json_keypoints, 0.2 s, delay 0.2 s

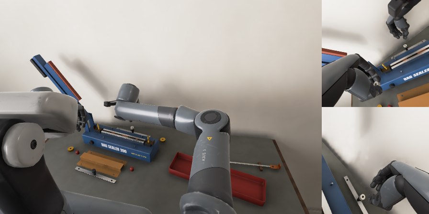R 658 124 119, 6 1 -100, 95 30 6, 15, tips 17 32 123, 25 62 125, 6 64 124, -13 40 66. L 499 283 162, 3 0 -100, -100 -6 -3, 8, tips 17 -35 124, 25 -59 125, 6 -60 124, -13 -41 60. Camera -59 -194 673, 82 19 -55, 22 -98 -2
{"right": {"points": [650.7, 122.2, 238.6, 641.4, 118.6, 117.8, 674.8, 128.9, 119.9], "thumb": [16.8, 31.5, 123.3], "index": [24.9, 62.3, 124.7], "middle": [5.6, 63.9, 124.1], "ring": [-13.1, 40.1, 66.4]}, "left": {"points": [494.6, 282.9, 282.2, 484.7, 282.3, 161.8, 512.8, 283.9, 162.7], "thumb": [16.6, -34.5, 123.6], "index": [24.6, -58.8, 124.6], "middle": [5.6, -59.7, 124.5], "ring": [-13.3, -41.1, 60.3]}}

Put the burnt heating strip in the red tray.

{"right": {"points": [621.8, 84.2, 251.7, 617.4, 83.4, 130.8, 643.1, 99.7, 133.7], "thumb": [17.0, 32.1, 123.3], "index": [24.7, 61.9, 124.7], "middle": [5.6, 61.9, 124.1], "ring": [-13.1, 40.1, 67.6]}, "left": {"points": [494.8, 282.2, 282.1, 488.9, 282.0, 161.9, 508.9, 283.1, 162.6], "thumb": [17.7, -38.9, 122.3], "index": [24.6, -57.8, 124.6], "middle": [5.6, -57.2, 124.1], "ring": [-13.3, -42.1, 59.3]}}
